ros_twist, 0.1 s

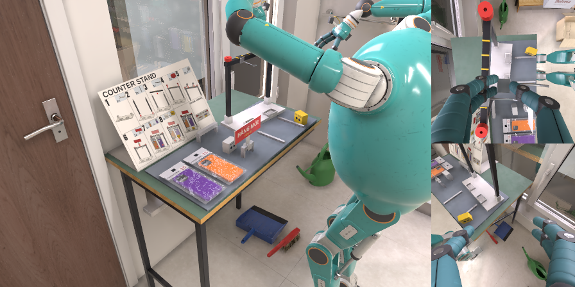R 385 -339 244, 48 47 -74, 70 -71 0, 100, tips 0 -59 146, 12 58 147, -12 58 147. L 500 -24 335, -2 -20 -98, -100 10 0, 17, tips 0 18 145, 12 -16 146, -12 -16 146. Base. Camera -206 1001 713, 56 -61 -55, -75 -66 -3

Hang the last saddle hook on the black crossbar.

right_twist: {linear: {x: 0.000, y: 0.000, z: 0.000}, angular: {x: 0.00, y: 0.00, z: 0.00}}
right_gripper: {position: 0.101}
right_thumb: {thumb_x: 0.000, thumb_y: 0.000, thumb_z: 0.000}
right_index: {index_x: 0.000, index_y: 0.000, index_z: 0.000}
right_middle: {middle_x: 0.000, middle_y: 0.000, middle_z: 0.000}
left_twist: {linear: {x: 0.058, y: -0.188, z: 0.001}, angular: {x: -0.01, y: 0.00, z: -0.04}}
left_gripper: {position: 0.002}
left_thumb: {thumb_x: 0.000, thumb_y: 0.000, thumb_z: 0.000}
left_index: {index_x: 0.000, index_y: 0.000, index_z: 0.000}
left_middle: {middle_x: 0.000, middle_y: 0.000, middle_z: 0.000}
cmd_vel: {linear: {x: 0.000, y: 0.000}, angular: {z: 0.00}}
